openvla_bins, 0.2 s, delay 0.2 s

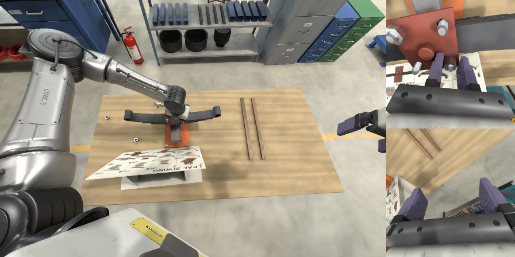R 463 22 374, 0 38 93, 89 43 -17, 94. L -66 -43 671, 0 38 93, 96 26 -10, 27. Base. Camera 1592, 0 -38 -93

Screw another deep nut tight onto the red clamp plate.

128 128 128 128 128 128 255 121 113 104 123 128 117 74 128 128 128
